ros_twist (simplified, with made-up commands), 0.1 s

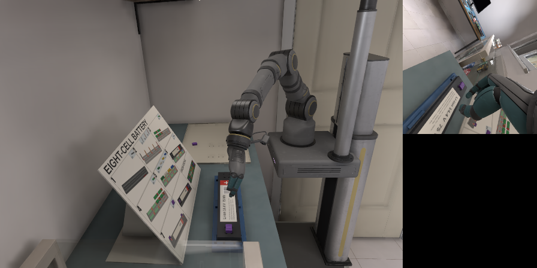R 363 495 967, 25 -2 -97, 5 100 -1, 8, tips 13 25 104, 13 55 104, 5 37 62. Base. Camera 373 1068 1389, 10 -91 -41, -100 -8 -6

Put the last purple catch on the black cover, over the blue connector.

twist: {linear: {x: -0.028, y: -0.134, z: 0.001}, angular: {x: 0.07, y: 0.09, z: -0.70}}
gripper: {position: 0.014}
thumb: {thumb_x: 0.000, thumb_y: 0.000, thumb_z: 0.000}
index: {index_x: 0.000, index_y: 0.000, index_z: 0.000}
middle: {middle_x: 0.000, middle_y: 0.000, middle_z: 0.000}
cmd_vel: {linear: {x: 0.000, y: 0.000}, angular: {z: 0.00}}
